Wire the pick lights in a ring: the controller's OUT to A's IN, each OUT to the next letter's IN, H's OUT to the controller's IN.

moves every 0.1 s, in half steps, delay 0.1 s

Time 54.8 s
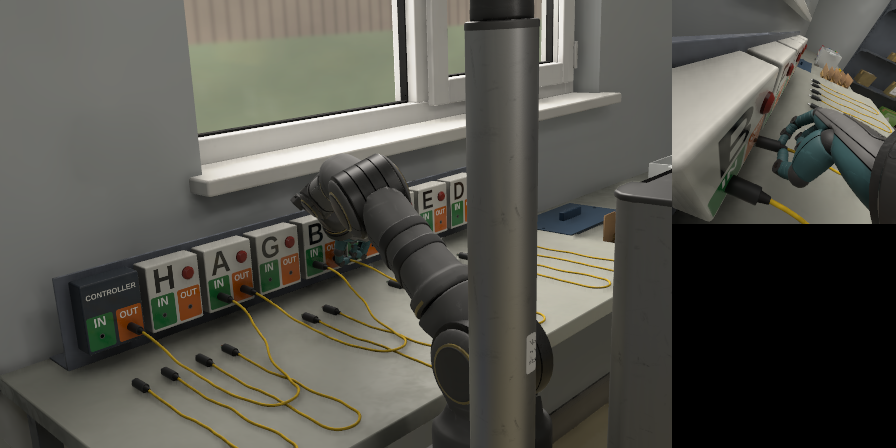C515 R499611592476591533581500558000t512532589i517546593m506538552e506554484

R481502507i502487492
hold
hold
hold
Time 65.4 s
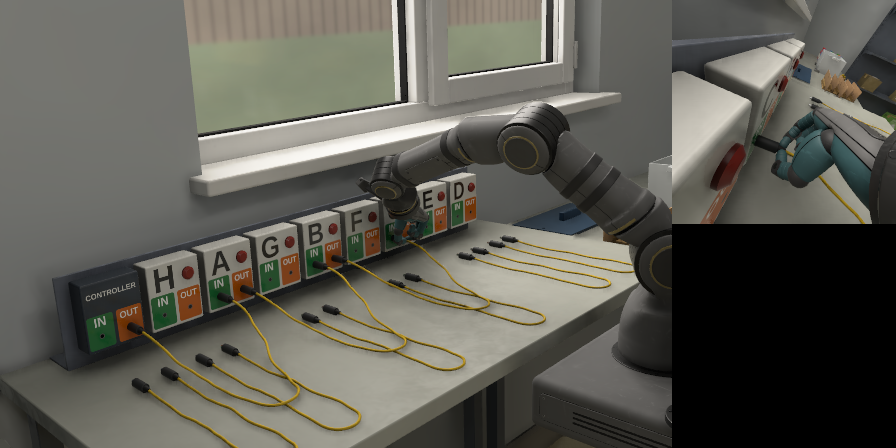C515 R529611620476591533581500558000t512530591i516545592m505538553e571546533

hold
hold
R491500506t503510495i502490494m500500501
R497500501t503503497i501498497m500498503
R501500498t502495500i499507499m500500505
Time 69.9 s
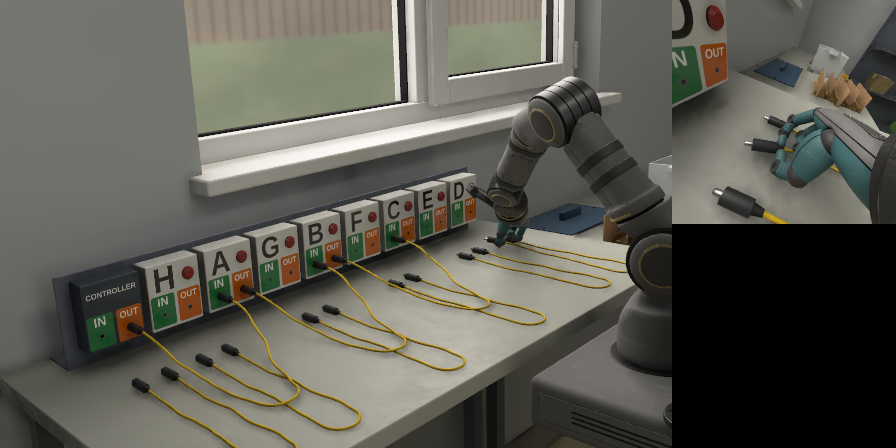C515 R584620640473589536579500561000t514530590i520543591m505536559e585538540

R454402472t502509496m500500497e544462461
R426420453497502498500
R400450434i497493496m500500497
R386474426497504498500t503510495i498492495
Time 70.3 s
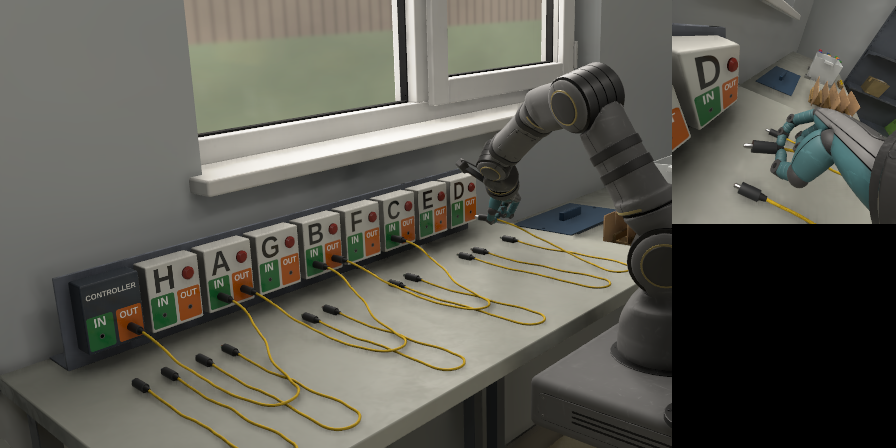C515 R575605634474590535579500561000t513530590i520543592m505536555e592532533

R375496424t503511494i498491494
R371510431497504498500i499490493m500501499
R373528451m500501499
R380542474497502498500
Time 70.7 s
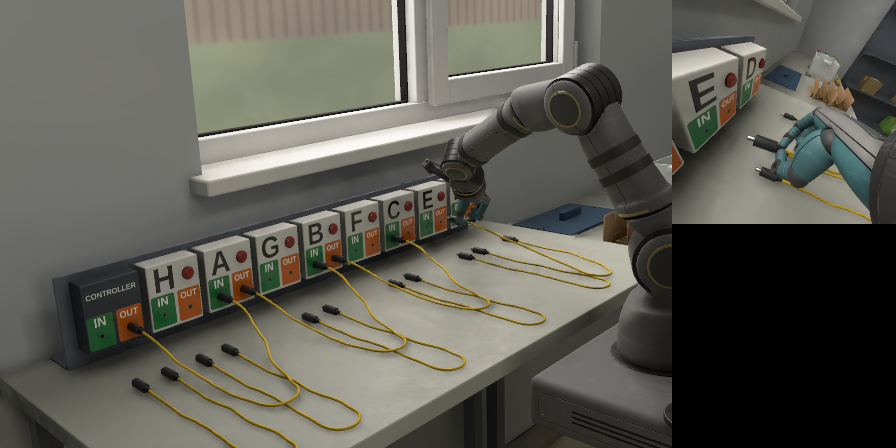C515 R556605624475591534581500559000t513530590i516544592m505537553e586533529

R399544497
R422536513
R453522516
hold
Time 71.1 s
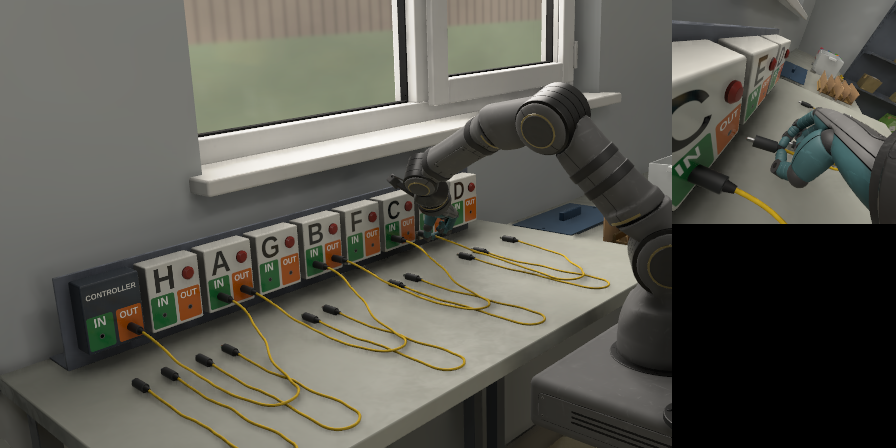C515 R542611624476591534581500559000t513530590i517544592m505537553e577540532

R491504506
hold
hold
hold
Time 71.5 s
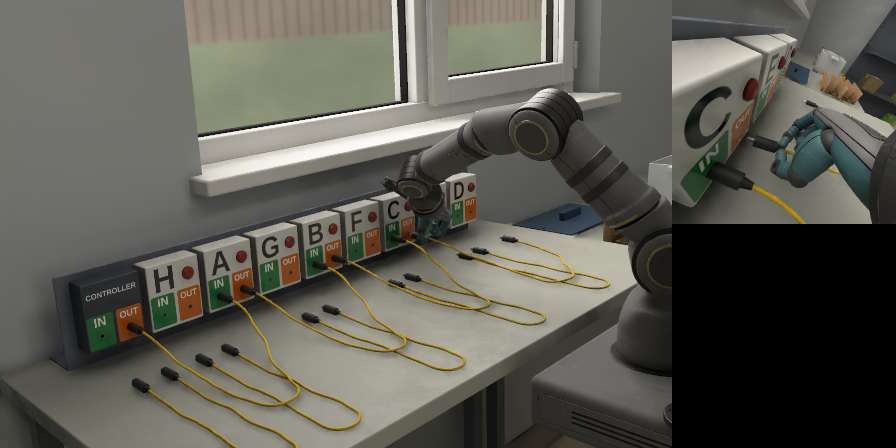C515 R541612625476591533581500559000t513530590i517544592m505537553e576541533

hold
hold
R502498501
R502496501
hold
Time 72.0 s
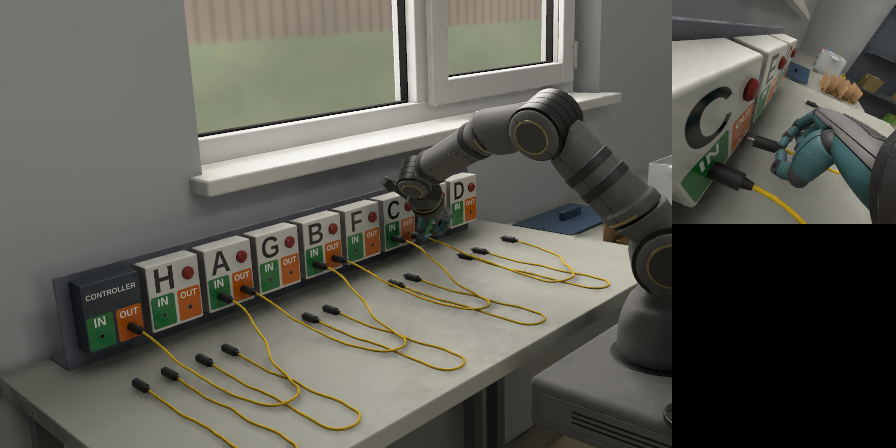C515 R541612625476591533581500559000t513530590i517544592m505537553e576541533

hold
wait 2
R502500504
R504500505
R505500508
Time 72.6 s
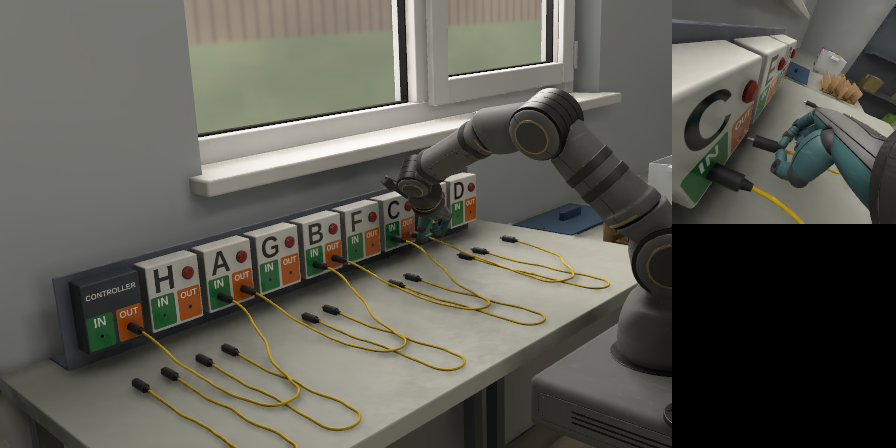C515 R541611625476591533581500559000t513530590i517544592m505537553e576541533

hold
hold
R501500503
hold
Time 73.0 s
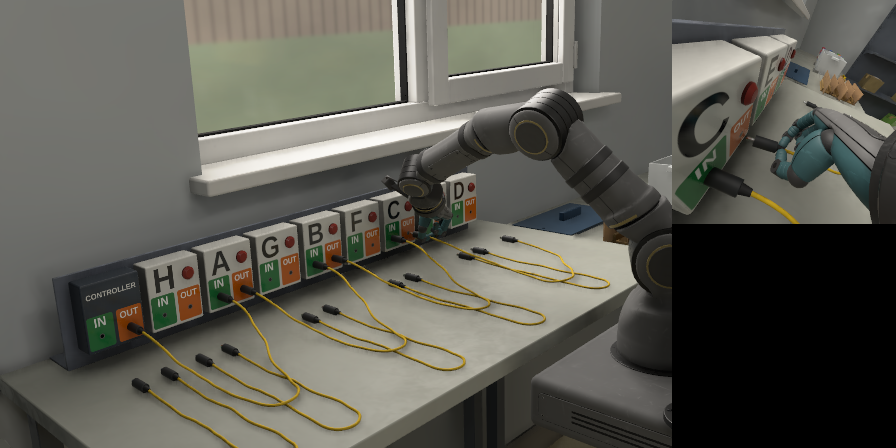C515 R542611626476591533581500559000t513530590i517544592m505537553e576541533

hold
R500500507
R498500511
R497500512
R494500510
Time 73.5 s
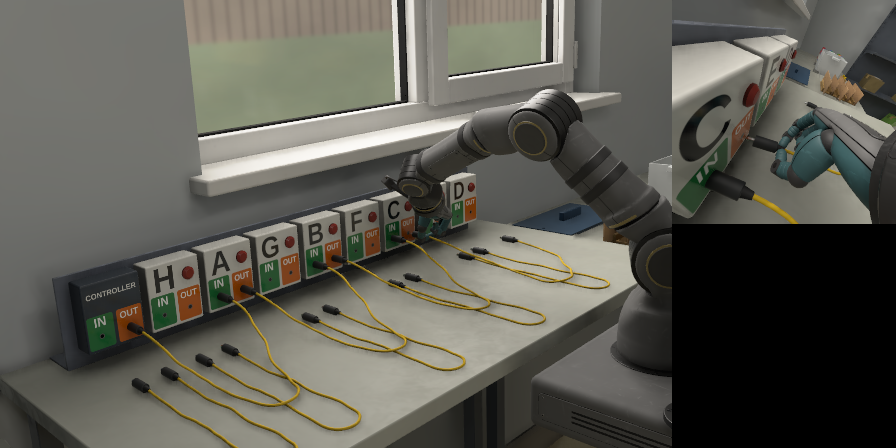C515 R542611627476591534581500559000t513530590i517544592m505537553e576542534

R489498507
R484496504
R480496506
R478496510
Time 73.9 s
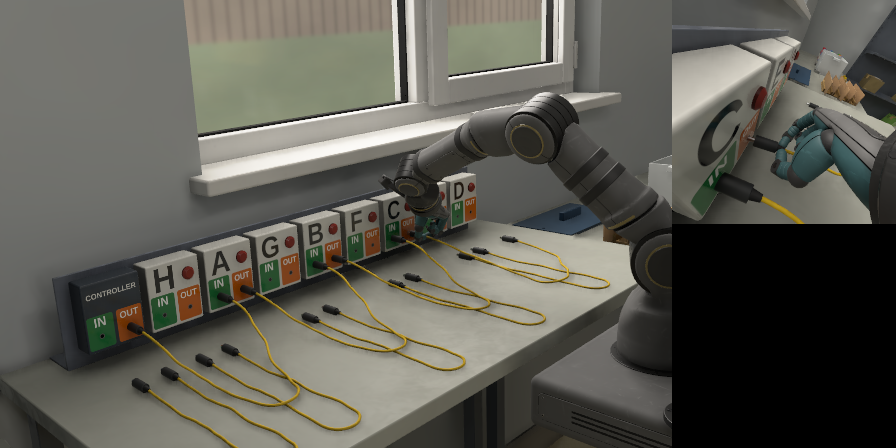C515 R540611627476591533581500559000t513531590i517544592m505537553e575543535

R475498515500500500500
R476500516
R477500514
hold
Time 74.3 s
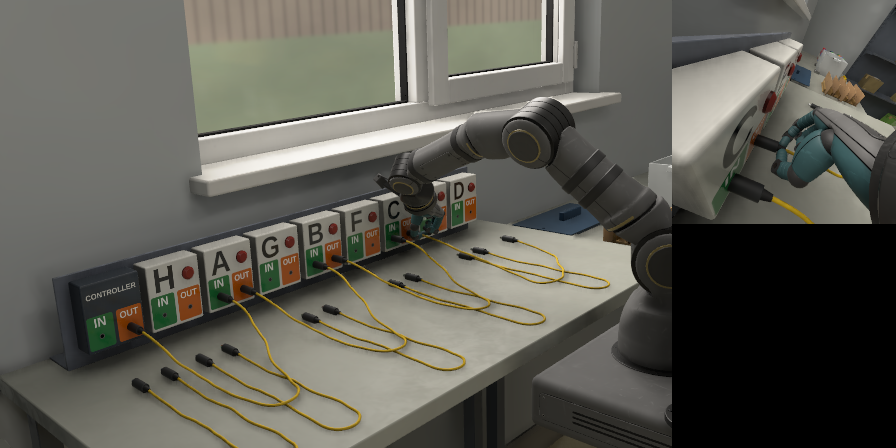C515 R538611628477591533581500558000t513531590i516544591m505537553e574545536

hold
hold
hold
R491500506t503509496i501491495
R496500500t502503498i500499498m500500504
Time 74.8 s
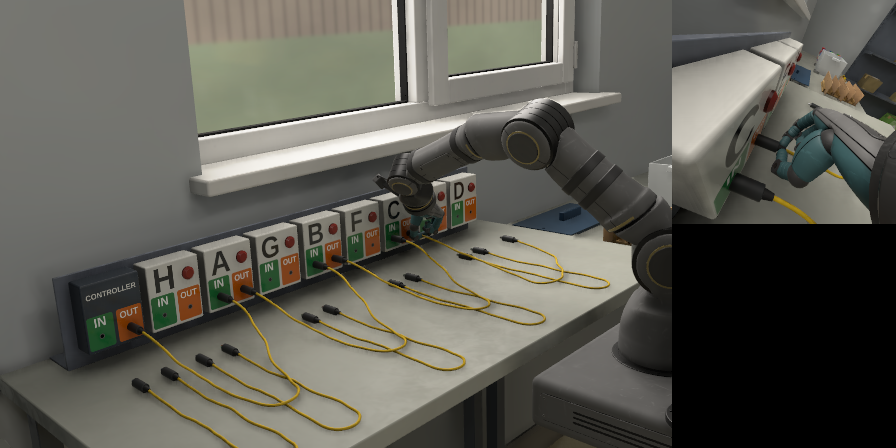C515 R538611628477591534582500558000t513531590i516545591m505537553e573545536

R499500497t502495501i499508500m500498506
R504496493t501492501i498511500m500500506
R516480489t501491501i498511500m500500505
R532464486i499506501m500501504
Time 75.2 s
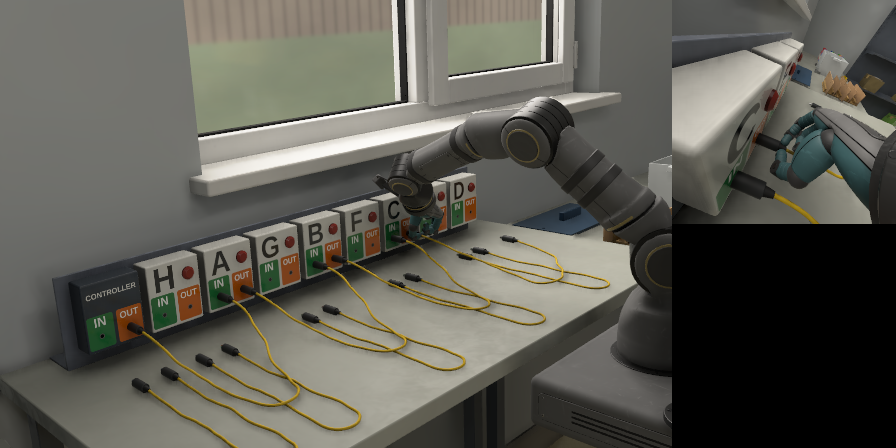C515 R538611628476591534581500559003t514528590i516551591m505536558e574544535

R562456498t500498500i499502500m500500503
R596462516
R623476537502502501500i500499500
R636490550
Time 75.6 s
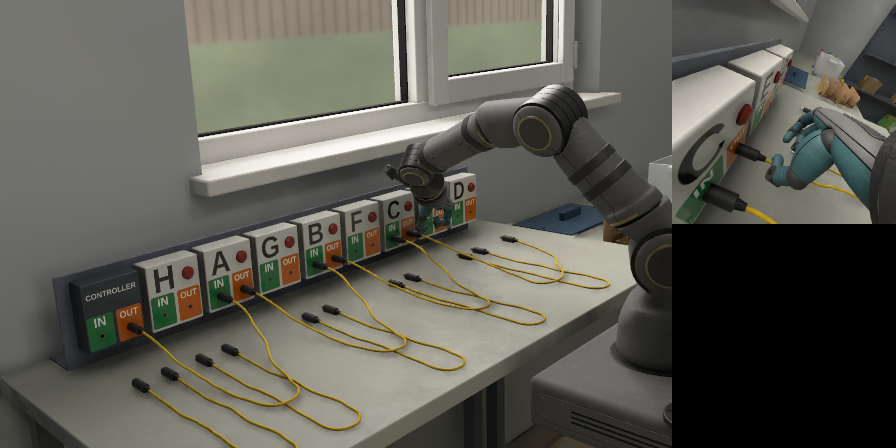C515 R545606627476591534581500559011t514523590i514557591m505537562e579539533

R642498556
R645502558502500501500
R644502559503500502500
R644506559
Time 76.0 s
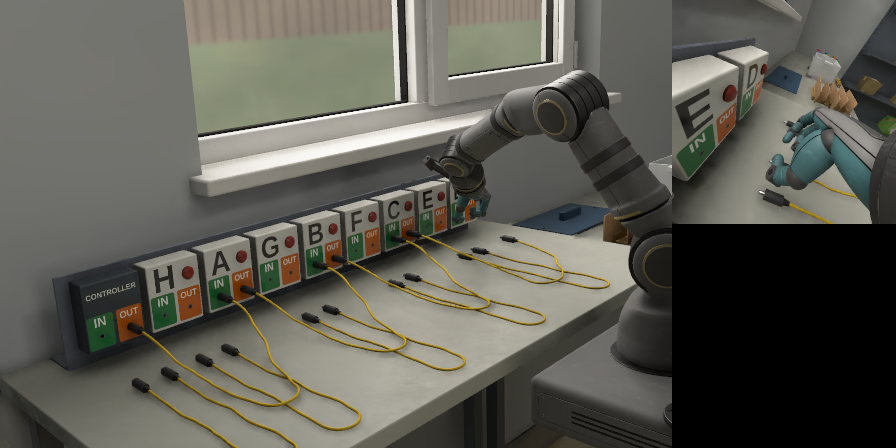C515 R566605635475591534581500558011t514523590i514556592m505537562e587535535

R636522557
R624540550502500501500
R594556538503500502500
R563564524
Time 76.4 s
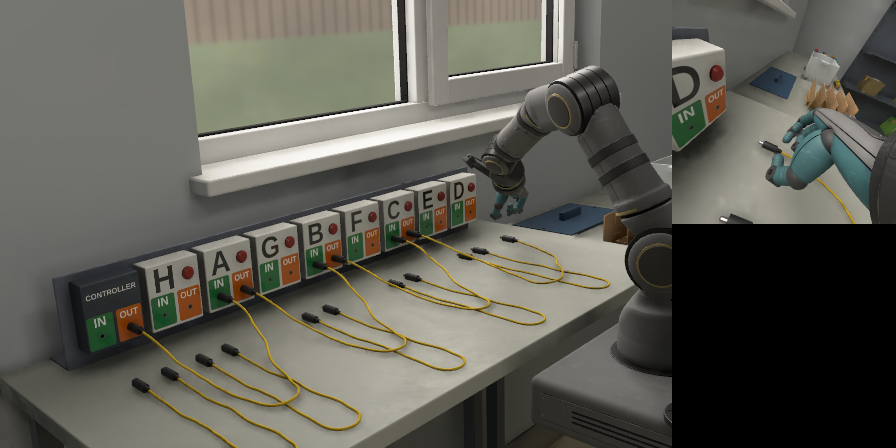C515 R587607644475590536581500558011t514523590i514556592m505537562e592534539

R533550511
R516530505
hold
hold
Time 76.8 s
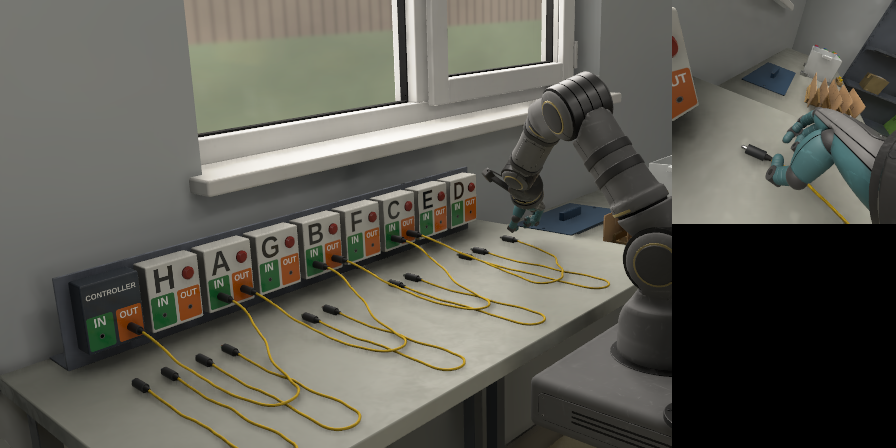C515 R594615647474589537581500558011t514523590i514556592m505537562e591537543

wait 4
R497500501
hold
hold
R495510504
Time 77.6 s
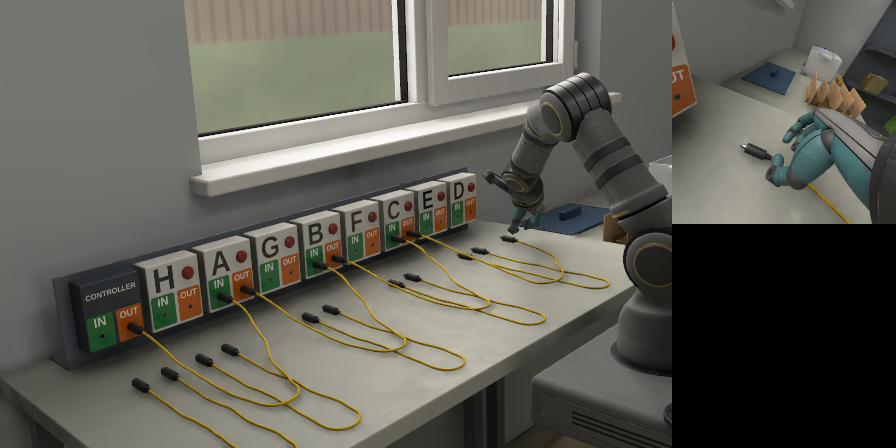C515 R594616647474589537581500558011t514523590i514556592m505537562e590537544

R493522508
R491532511
R491536511t500502500i500497500
R493532508t500505500i500495500
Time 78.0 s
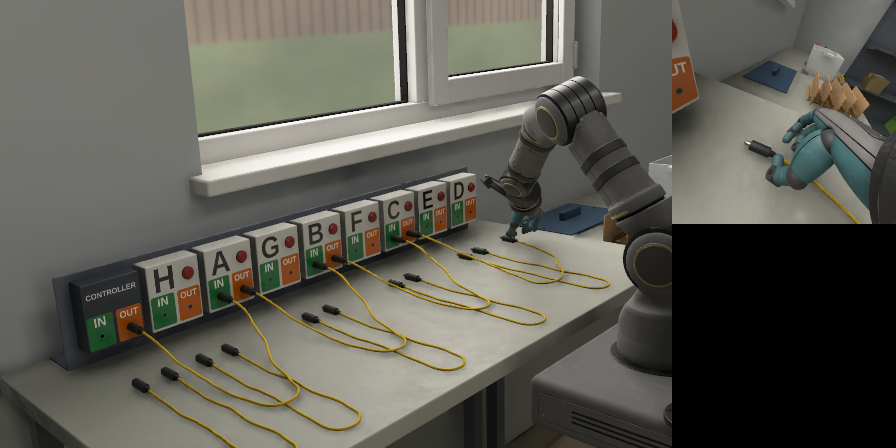C515 R593619648474589537581500558011t514523590i514556592m505537562e589538545

R497526505
R498516503i501495500
Ri501495500
R499504502i501495500
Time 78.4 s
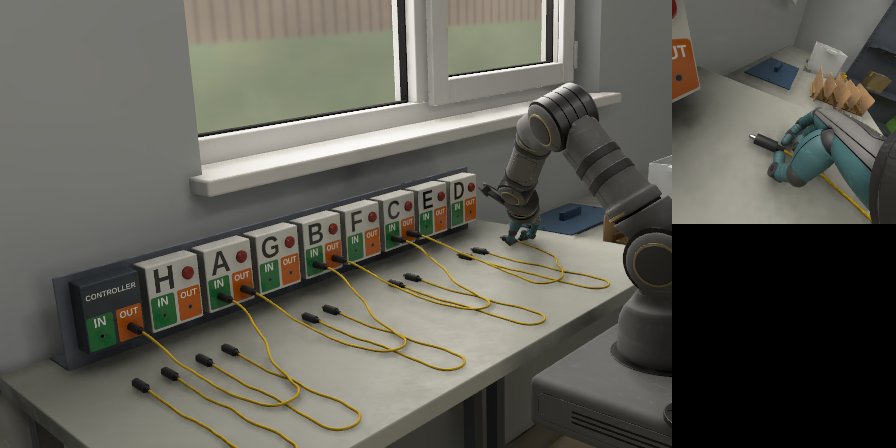C515 R593623648474589537581500558004t514527590i515551592m505537562e587541547

Rt500502500i500495500
Rt500503500i500495500
Rt500504500i500495499
Rt501501499i501498498
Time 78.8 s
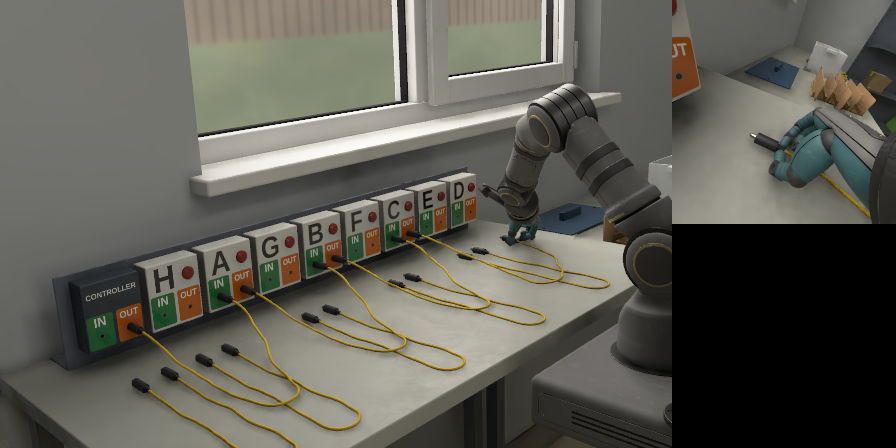C515 R592623649474589537581500558000t514529591i516545592m505537562e587541547

Rt501507497i501493496m500500498
Rt501511494i502489493m500500497
Rt501512494
R500490500t501506497i501494497m500500497
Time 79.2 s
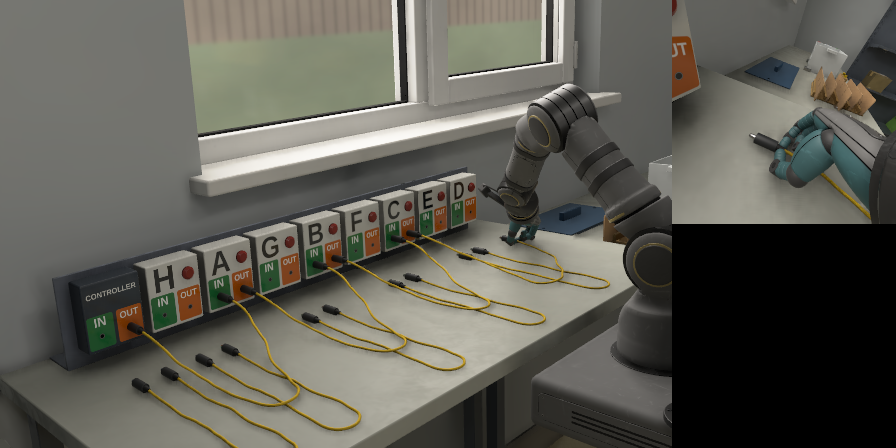C515 R592623649474589537581500558000t514530590i516544591m505537560e586541547

R500472500t501505498i500495498m500500497
R500442500
R497410501m500500497
R478402498498500499500
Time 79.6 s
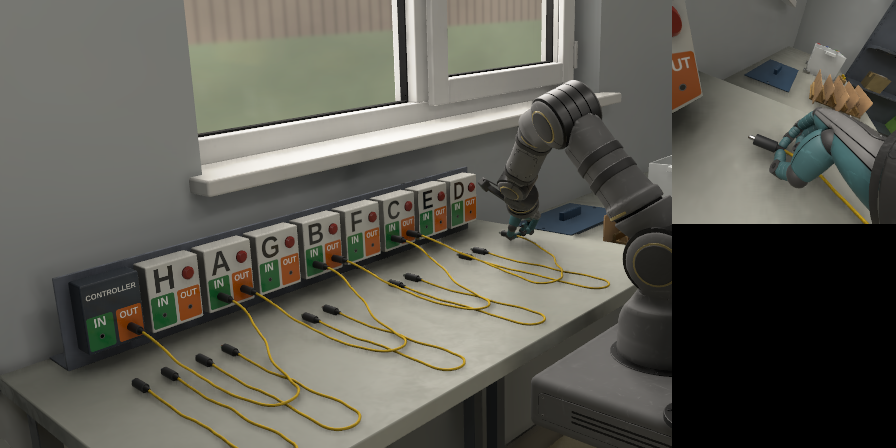C515 R592617649474589537581500558000t514529591i516544592m505537557e589539545

R447414496497500498500
R417450499495498497500m500500498e496500495
R402496511495500497500
R407526523
